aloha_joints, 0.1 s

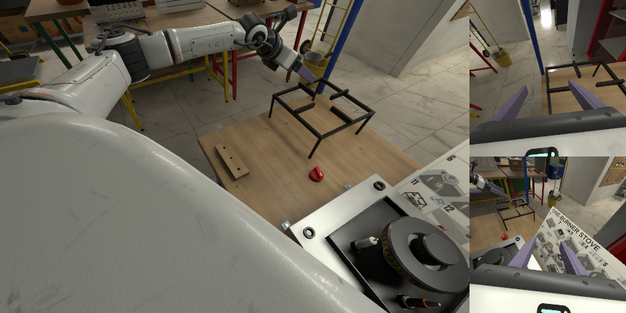R joints 140 103 -113 127 -82 60 1, 457 -334 1112, 73 39 -56, 47 -88 0, 64. L joints 79 47 -79 76 -106 38 11, 739 251 976, 75 -30 -59, -37 -93 0, 108. Torso joints 340. Base. Camera 127 46 1300, 46 37 -81, 63 -78 0
[1.383, 0.819, -1.382, 1.329, -1.858, 0.659, 0.187, 0.84, 2.439, 1.790, -1.977, 2.223, -1.437, 1.049, 0.015, 0.50, 0.340, 0.000, 0.000, 0.000]

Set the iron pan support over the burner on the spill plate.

[1.367, 0.792, -1.390, 1.339, -1.907, 0.647, 0.236, 0.84, 2.403, 1.725, -2.019, 2.218, -1.448, 0.962, 0.025, 0.32, 0.340, 0.000, 0.000, 0.000]
